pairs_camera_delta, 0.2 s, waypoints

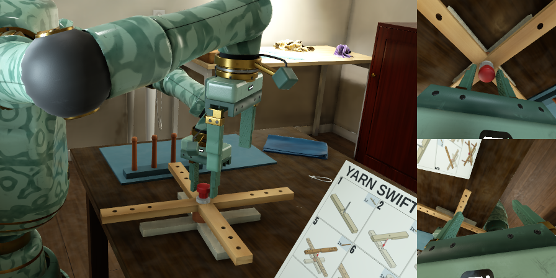R 35 19 742, -6 94 33, -45 27 -85, 110. L -11 119 1108, -5 94 34, -83 -23 50, 44. Base. Camera 585, 5 -94 -34

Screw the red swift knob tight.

R: position x=+0 y=+0 z=+0 | L: position x=+0 y=+1 z=+0 rotation rx=-0.6 ry=+10.8 rz=+3.9 grip=-21
